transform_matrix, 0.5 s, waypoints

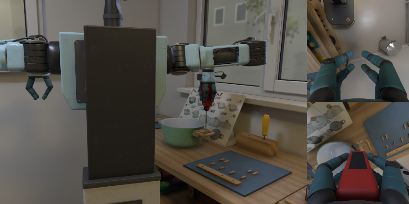R 312 -482 264, 0 1 -100, -99 15 0, 35, tips 19 -26 130, 19 26 130, -19 25 131, -19 -26 131. L 355 280 291, 0 0 -100, -1 100 0, 16, tips 19 16 131, 19 -16 131, -19 -16 131, -19 16 131. Base. Camera -795 90 446, 95 -26 -16, -26 -97 1
right matrix: -0.152 -0.988 -0.002 0.312 -0.988 0.152 0.005 -0.482 -0.005 0.002 -1.000 0.264; gripper: 0.035; thumb: 0.019 -0.026 0.130; index: 0.019 0.026 0.130; middle: -0.019 0.025 0.131; ring: -0.019 -0.026 0.131
left matrix: -1.000 -0.007 0.002 0.355 -0.007 1.000 -0.003 0.280 -0.002 -0.003 -1.000 0.291; gripper: 0.016; thumb: 0.019 0.016 0.131; index: 0.019 -0.016 0.131; middle: -0.019 -0.016 0.131; ring: -0.019 0.016 0.131
base: 0.000 0.000 0.000

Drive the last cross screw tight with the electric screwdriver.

right matrix: -0.152 -0.988 -0.001 0.312 -0.988 0.152 0.005 -0.482 -0.005 0.001 -1.000 0.261; gripper: 0.020; thumb: 0.018 -0.003 0.122; index: 0.021 -0.010 0.113; middle: -0.017 -0.008 0.116; ring: -0.017 0.009 0.114
left matrix: -1.000 -0.007 0.003 0.355 -0.007 1.000 -0.002 0.280 -0.003 -0.002 -1.000 0.291; thumb: 0.019 0.016 0.132; index: 0.019 -0.017 0.131
